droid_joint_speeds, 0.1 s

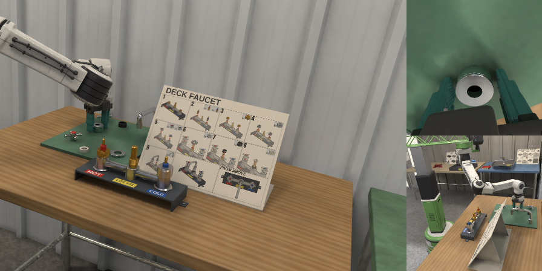R joints 73 63 -98 100 62 -88 153, 796 -226 30, 0 0 -100, -83 55 0, 57. Torso joints 507. Base. Camera -639 -658 606, 94 2 -35, 7 -99 14

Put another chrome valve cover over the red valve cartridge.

[0.00, -0.01, -0.01, -0.02, -0.01, 0.01, -0.01, 0.82, 0.000, 0.000, 0.000, 0.00]
